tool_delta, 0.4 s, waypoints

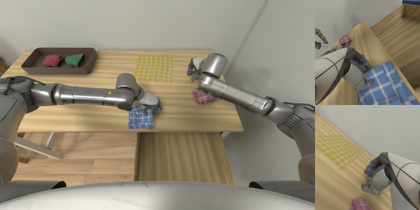R 188 517 543, -1 98 17, -7 -17 98, 31, tips 15 27 134, 25 74 135, 7 74 136, -11 75 131. L -36 616 362, -9 100 -1, -99 -9 -11, 35, tips 14 -25 134, 25 -76 136, 6 -76 135, -12 -77 131. Base. Head 0 56. Camera 1459, 0 83 56, 100 0 0

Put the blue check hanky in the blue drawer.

R500500500500500500499t500500500i500500500m500500500r500500500 L500500507500500500501t500500500i500501500m500501500r500500500 B500500500
